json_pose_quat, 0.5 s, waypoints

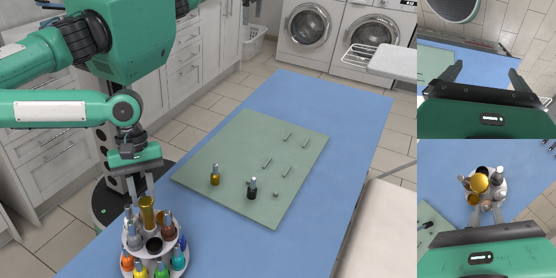R 508 -482 175, 29 -23 -93, -63 -78 0, 26. L 338 421 310, 1 0 -100, 0 100 0, 110. Base. Camera 881 -823 721, -41 68 -61, 85 52 1
{"right": {"position": [0.508, -0.482, 0.175], "rotation": [0.063, 0.925, -0.329, 0.180], "gripper": 0.026}, "left": {"position": [0.338, 0.421, 0.310], "rotation": [0.003, 0.000, 1.000, 0.002], "gripper": 0.110}, "base": [0.000, 0.000, 0.000]}

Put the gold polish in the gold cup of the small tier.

{"right": {"position": [0.486, -0.426, 0.200], "rotation": [0.063, 0.925, -0.328, 0.179], "gripper": 0.030}, "left": {"rotation": [-0.001, -0.001, 1.000, 0.001]}, "base": [0.000, 0.000, 0.001]}
